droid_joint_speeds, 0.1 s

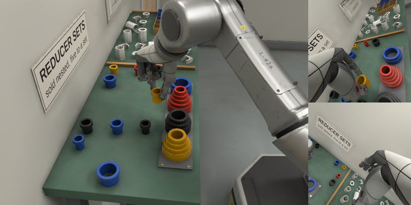R joints 106 51 -60 100 -99 97 -109, 557 -45 314, 0 0 -100, 100 0 0, 104, tips 9 -10 133, 25 112 135, 7 113 135, -11 113 131. L joints 48 52 -27 115 76 -81 3, 634 197 89, 1 0 -100, -57 82 0, 13, tips 15 -31 134, 17 -72 135, 7 -48 68, -11 -45 61. Torso joints 650. Camera 632 741 469, 2 -79 -61, -100 -2 0

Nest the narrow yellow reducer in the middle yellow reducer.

[0.00, 0.00, 0.00, 0.00, 0.00, 0.00, 0.00, 0.00, 0.000, 0.000, 0.000, 0.000, 0.000, 0.000, 0.000, 0.000, 0.000, 0.000, 0.000, 0.000, -0.33, 0.48, 0.43, 0.13, 0.45, 0.00, -0.29, 1.00, 0.000, 0.000, 0.000, 0.000, 0.000, 0.000, 0.000, 0.000, 0.000, 0.000, 0.000, 0.000, 0.000]
